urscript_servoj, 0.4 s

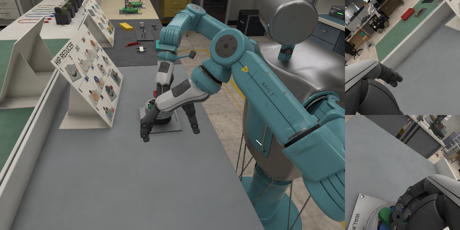R joints 133 43 -106 112 108 -50 3, 509 -87 948, -1 -1 -100, 45 89 -1, 15, tips 14 32 123, 24 63 125, 6 60 124. L joints 124 52 -72 111 80 -97 56, 540 232 1061, 1 0 -100, -100 0 -1, 96, tips 15 12 123, 21 -106 124, 4 -106 125. Torso joints 156. Base. Camera 620 642 1409, -16 -80 -58, -99 17 3
servoj([2.3223, 0.7549, -1.8431, 1.9537, 1.8766, -0.8657, 0.0542]) # right
rq_move(216) # right
set_thumb([0.014, 0.032, 0.123]) # right
set_index([0.024, 0.063, 0.125]) # right
set_middle([0.006, 0.060, 0.124]) # right
servoj([2.1713, 0.9136, -1.2529, 1.9396, 1.4016, -1.6896, 0.9859]) # left
rq_move(0) # left
set_thumb([0.015, 0.012, 0.123]) # left
set_index([0.021, -0.106, 0.124]) # left
set_middle([0.004, -0.106, 0.125]) # left
set_torso([0.156])
set_base([0.000, 0.000, 0.0000])

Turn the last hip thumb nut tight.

servoj([2.5032, 0.6271, -1.9644, 2.1414, 1.4059, -1.0331, 1.2366]) # right
rq_move(254) # right
set_thumb([0.018, 0.044, 0.120]) # right
set_index([0.023, 0.056, 0.123]) # right
set_middle([0.006, 0.055, 0.122]) # right
servoj([2.1726, 0.9122, -1.2529, 1.9374, 1.4014, -1.6906, 0.9846]) # left
set_base([0.000, 0.000, 0.0001])
